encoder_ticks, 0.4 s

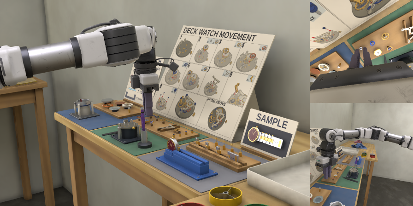R joints 6 97 -97 79 -82 84 73, 747 324 873, 0 0 -100, -2 -100 0, 12. Torso joints 610. Base. Camera 369 -1132 1281, 26 93 -25, 96 -28 -5
2120,3146,942,2941,1114,3009,2876,12,610,0,0,2048

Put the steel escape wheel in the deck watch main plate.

2120,3148,944,2941,1116,3010,2876,0,610,0,0,2048
